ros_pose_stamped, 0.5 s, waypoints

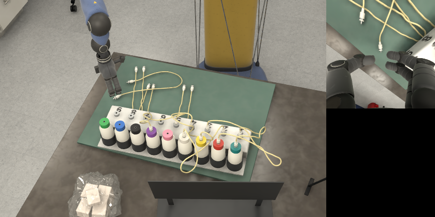R 810 -524 87, 1 1 -100, 87 49 1, 26, tips 0 -25 158, 15 23 160, -15 23 160. Base. Camera 2120 -38 1548, -63 -13 -77, -10 99 -8
pose: {position: {x: 0.8100, y: -0.5237, z: 0.0866}, orientation: {x: 0.507, y: 0.862, z: 0.004, w: 0.001}}
gripper: {position: 0.0256}
thumb: {thumb_x: 0.0000, thumb_y: -0.0247, thumb_z: 0.1583}
index: {index_x: 0.0152, index_y: 0.0234, index_z: 0.1600}
middle: {middle_x: -0.0152, middle_y: 0.0233, middle_z: 0.1601}
base: {forward: 0.0000, left: 0.0000, turn_left: 0.000}

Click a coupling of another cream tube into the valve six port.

pose: {position: {x: 0.7950, y: -0.5020, z: 0.0510}, orientation: {x: 0.449, y: 0.894, z: 0.002, w: -0.001}}
gripper: {position: 0.0258}
thumb: {thumb_x: 0.0000, thumb_y: -0.0246, thumb_z: 0.1584}
index: {index_x: 0.0152, index_y: 0.0238, index_z: 0.1600}
middle: {middle_x: -0.0152, middle_y: 0.0243, middle_z: 0.1600}
